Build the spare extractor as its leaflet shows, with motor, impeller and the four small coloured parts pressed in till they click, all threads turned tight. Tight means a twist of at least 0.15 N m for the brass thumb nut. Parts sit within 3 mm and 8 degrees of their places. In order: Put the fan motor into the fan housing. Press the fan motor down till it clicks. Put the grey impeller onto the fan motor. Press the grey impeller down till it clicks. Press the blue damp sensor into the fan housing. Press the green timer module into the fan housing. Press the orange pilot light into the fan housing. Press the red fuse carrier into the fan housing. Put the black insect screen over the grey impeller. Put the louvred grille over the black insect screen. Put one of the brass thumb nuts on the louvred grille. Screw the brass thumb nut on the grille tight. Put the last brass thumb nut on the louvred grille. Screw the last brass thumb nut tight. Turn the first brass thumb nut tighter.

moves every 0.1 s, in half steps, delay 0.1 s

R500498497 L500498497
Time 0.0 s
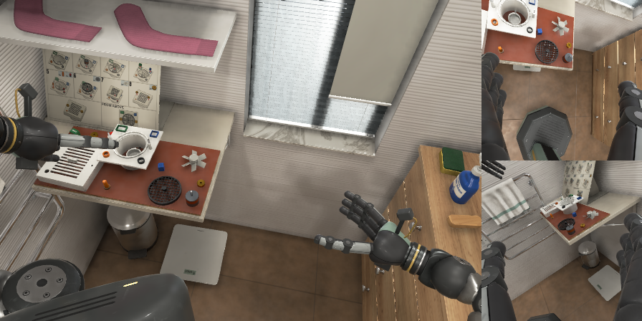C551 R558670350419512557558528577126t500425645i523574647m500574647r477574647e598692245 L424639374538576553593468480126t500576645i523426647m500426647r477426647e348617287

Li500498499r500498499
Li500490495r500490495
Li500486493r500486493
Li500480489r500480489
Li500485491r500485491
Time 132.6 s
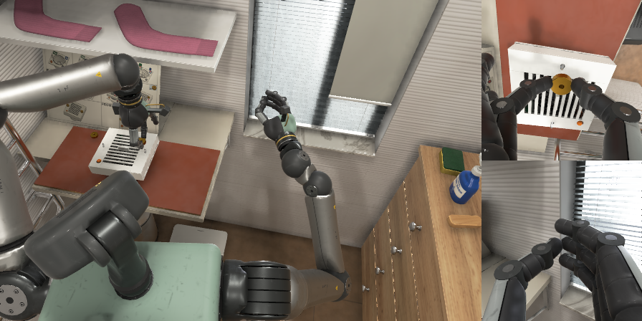C551 R526679457472491595596492528000t500492644i523502646m500506647r477502646e571743344 L434696431500600500493500400020t500520645i523422645m500483646r477416643e383616374

L502528499
L500524497
L500514497
hold
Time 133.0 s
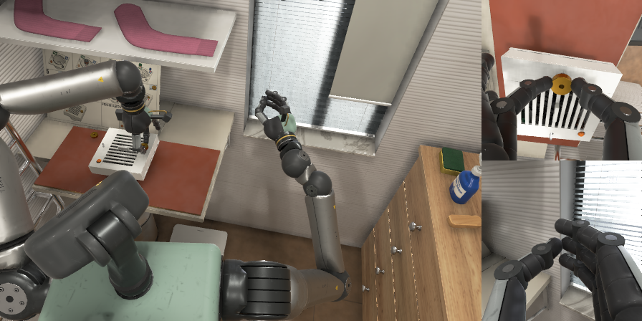C551 R526679457472491595596492528000t500492644i523502646m500506647r477502646e571743344 L435702430500600500493500400020t500520645i523422645m500483646r477416643e382618376

hold
L497498497
hold
L496502498
L496506498
L497506497
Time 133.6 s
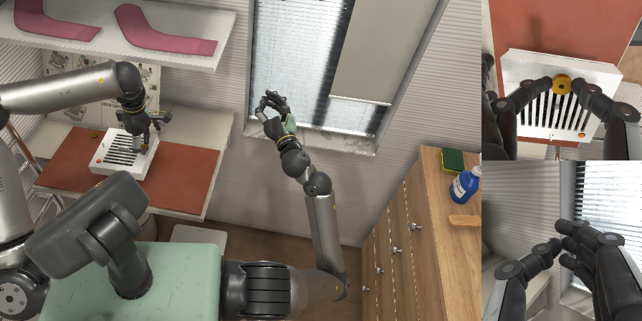C551 R526679457472491595596492528000t500492644i523502646m500506647r477502646e571743344 L435702431500600500493500400020t500520645i523422645m500483646r477416643e381619376

L497506497
L497506497
L499508498
L499508498
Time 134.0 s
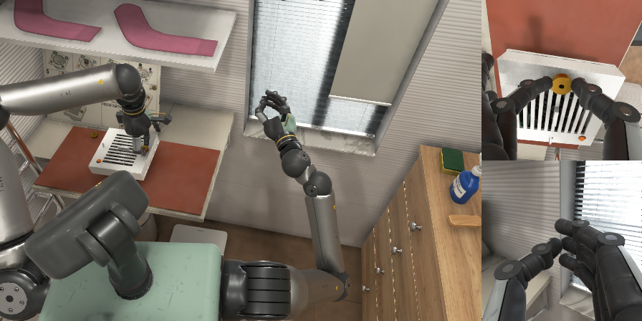C551 R526679457472491595596492528000t500492644i523502646m500506647r477502646e571743344 L435704430500600500493500400020t500520645i523422645m500483646r477416643e381619377

L497506497
L497498497
hold
hold
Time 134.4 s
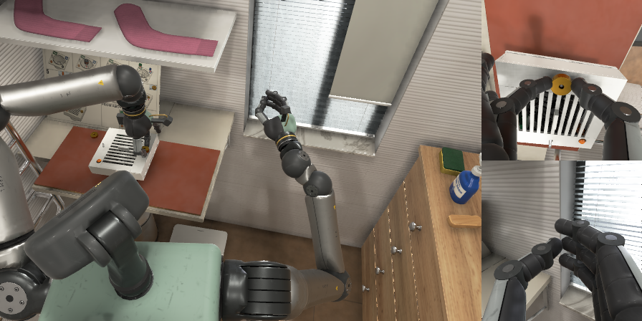C551 R526679457472491595596492528000t500492644i523502646m500506647r477502646e570743344 L435705430500600500493500400019t500519645i523422645m500482646r477416643e380620378

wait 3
L496500498499542498500
L496500498500586500500t500490497m500515495
L499498498500602500500i500500501m500516494e516482485
L499498498500604500500t500489496
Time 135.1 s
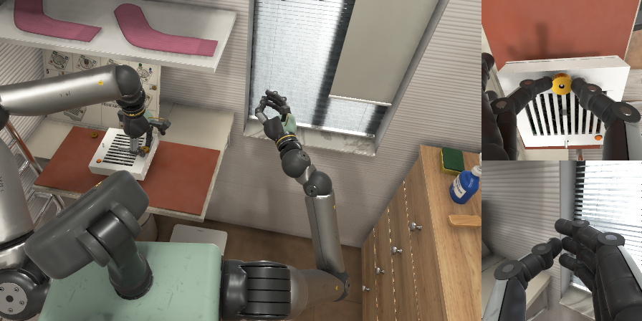C551 R526679457472491595596492528000t500492644i523502646m500506647r477502646e571743344 L435705430500600500462500407019t500519645i523422645m500483646r477416643e381619377

L499500498500602500500
L499500498500600500500i500501500e506496498
L499500498500602500500e499504506
L499500498500602500500
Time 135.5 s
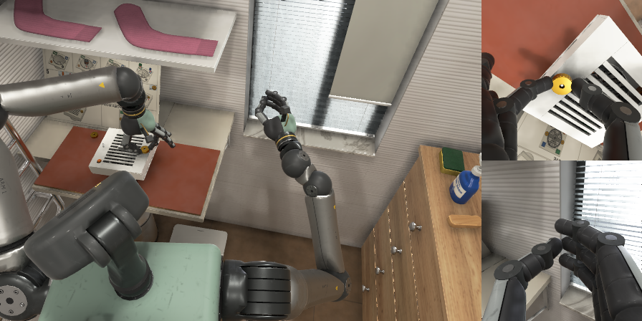C551 R526679457472491595596492528000t500492644i523502646m500506647r477502646e571743344 L435705430500600500408500461019t500520645i523422645m500483646r477416643e383616374

L499500498500604500500e503502503
L500498497501602502500e501504504
L499500498500602500500e501504504
L499500498500604500500
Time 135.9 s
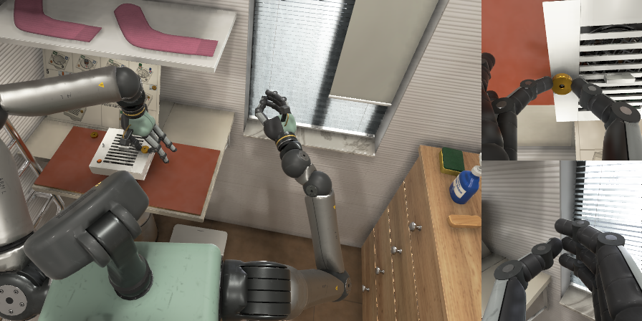C551 R526679457472491595596492528000t500492644i523502646m500506647r477502646e570743344 L434705430500600500407500536019t500520645i523422645m500483646r477416643e383616374

L500500497500604500500e501500502
L500498497501602502500e498506507
L499500498500602500500
L499500498500602500500e503502500
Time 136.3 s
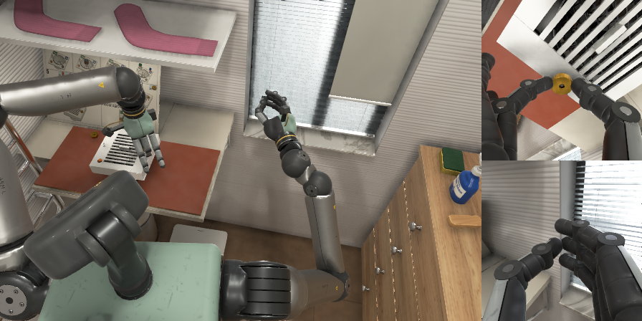C551 R526679457472491595596492528000t500492644i523502646m500506647r477502646e570743344 L435705430500600500459500591019t500519645i523422645m500483646r477416643e383616374

L499498498501604502500e501502502
L499500498500604500500e499506506
L497500497500602500500
L497500497500602500500e501502502
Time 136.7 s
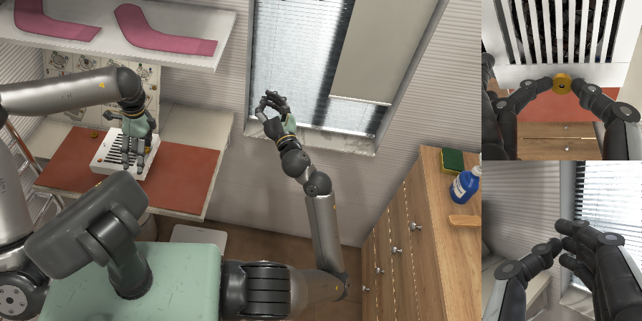C551 R526679457472491595596492528000t500492644i523502646m500506647r477502646e571743344 L435705430500600500535500594019t500519645i523422645m500483646r477416643e383616374

L499500496501602502500e501502504
L499500498500594500500e498504507
L497500497500560500500
hold
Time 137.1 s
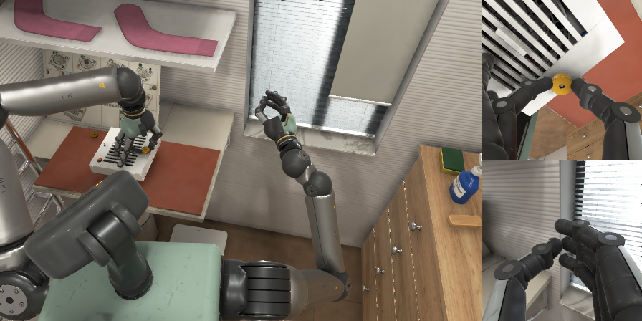C551 R526679457472491595596492528000t500492644i523502646m500506647r477502646e570743344 L435705430500600500590500544019t500519645i523422645m500483646r477416643e383616374

hold
hold
Lt500494498m500508497r500497499
Lt500499500m500501500r500499500
Lt500501500m500499500
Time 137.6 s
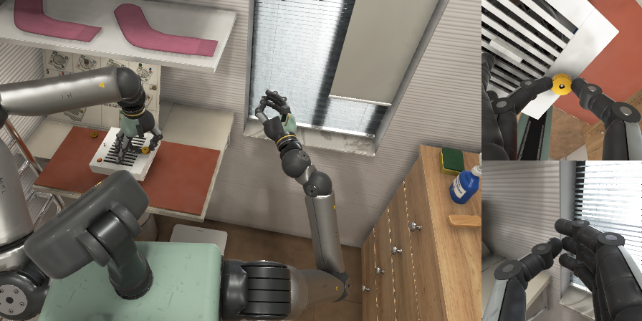C551 R526679457472491595596492528000t500492644i523502646m500506647r477502646e570743344 L435705430500600500593500536019t500520645i523422645m500483646r477416643e383616374

L499500498500492500500r500502501
L499500498500456500500t500501500m500499500r500501500
L497500497502418499500t500501500i500498499m500499500r500501500
L496498498502400499500t500504500i500495498m500496500r500498499
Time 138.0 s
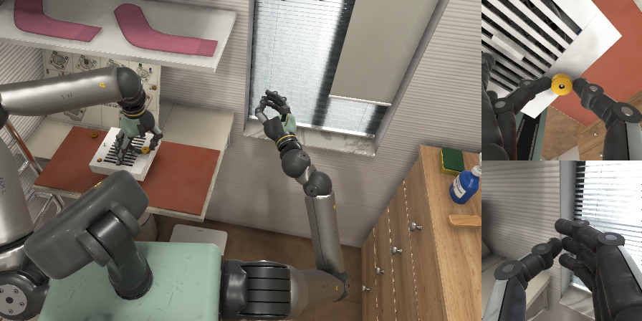C551 R526679457472491595596492528000t500492644i523502646m500506647r477502646e570743344 L435705430500600500587500549023t500521645i523422645m500481646r477417643e383616375

L497498497499398498500m500496500r500498500
L499498498499398498500i500492496r500496498
L499500498500396500500i500487492r500489493e504506505
L499500498500396500500i500487491r500493495
